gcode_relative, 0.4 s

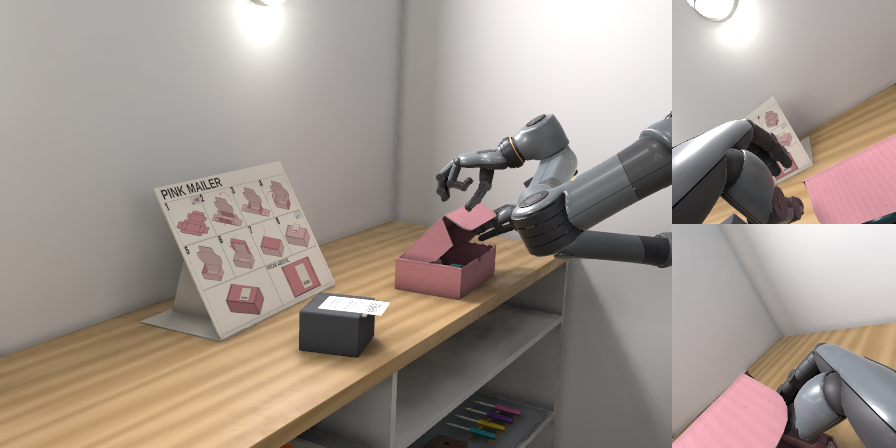R 590 -119 961, 85 32 -42, 35 -94 0, 0, tips 17 34 123, 24 50 125, 6 50 124, -13 52 120. L 553 96 1065, 34 8 -94, -91 -24 -35, 36, tips 17 -21 124, 26 -73 125, 6 -73 124, -13 -40 67. Base. Camera -142 1747 1406, 50 -84 -22, -85 -52 2

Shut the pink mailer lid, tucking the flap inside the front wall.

T2 G91 G1 X37.9 Y-63.4 Z1.9 A-3.2 B22.1 C-9.3 S35.8
